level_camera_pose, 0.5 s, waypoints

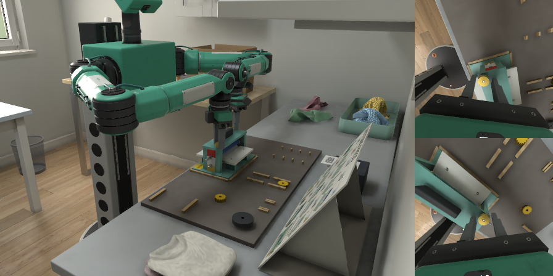R 42 410 1033, 0 100 1, 31 0 -95, 36. L 99 409 1219, 0 100 0, 53 0 -85, 36. Base. Camera 546, 0 36 93, 100 -1 0
R510603508500600501531500405036 L525602555500600500553500415036 B500500500

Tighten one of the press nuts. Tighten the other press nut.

R510603508500600501512501401000 L525602555500600500538500408000
